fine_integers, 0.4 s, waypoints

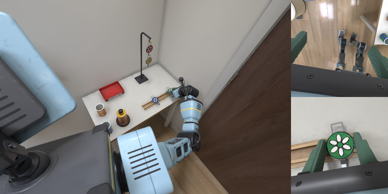R 525 -634 25, 70 19 -69, 26 -96 0, 49. L 493 252 490, 0 0 -100, 0 -100 0, 110. Base. Camera 8 -223 808, 54 -21 -81, -33 -94 2
52494,-63366,2507,-27724,-3693,-11801,4866,49336,25213,49029,31415,11,12,11000,0,0,0

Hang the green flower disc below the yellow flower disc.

52671,-58760,11534,-24064,-3219,-17457,4266,49339,25214,49028,31415,13,13,11000,0,7,2
